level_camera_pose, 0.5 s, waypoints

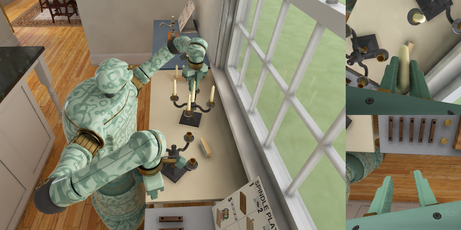R -62 631 347, 0 100 0, 32 0 -95, 34. L 102 637 891, -2 100 1, 90 1 44, 18. Base. Camera 1023, 0 68 74, 100 0 0
R485658337500600500532500405034 L526659473498600501590501544018 B500500500

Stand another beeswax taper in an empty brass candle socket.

L524677427497600502594502535014
